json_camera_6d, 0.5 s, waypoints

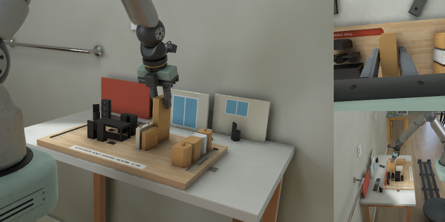R -14 -23 979, 13 84 52, 87 16 -46, 32. Base. Camera 360, 5 -97 -25
{"arm": {"position": [-0.014, -0.023, 0.979], "rotation": [0.472, -0.517, 0.714, 0.873, 0.156, -0.463], "gripper": 0.032}, "base": [0.000, 0.000, 0.000]}

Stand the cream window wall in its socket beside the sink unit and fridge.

{"arm": {"position": [0.013, -0.114, 0.963], "rotation": [0.272, -0.530, 0.803, 0.954, 0.041, -0.296], "gripper": 0.032}, "base": [0.000, 0.000, 0.000]}
